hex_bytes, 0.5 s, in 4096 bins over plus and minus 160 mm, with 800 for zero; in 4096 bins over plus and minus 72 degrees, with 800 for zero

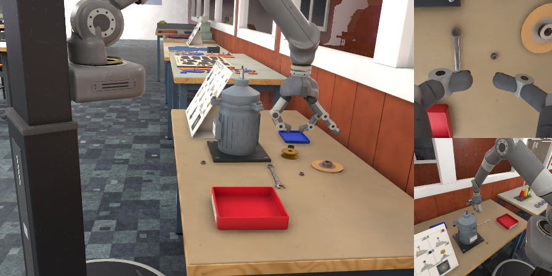R 288 349 1193, 1 100 0, 100 -1 4, 24, tips 0 -25 158, 30 125 157, 0 22 161, -30 123 159. Base. Camera 488, 1 31 95, 100 -4 0

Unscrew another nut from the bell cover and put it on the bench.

B104E147E8007FA56ED7E800800800800800800800800800800800800800800800
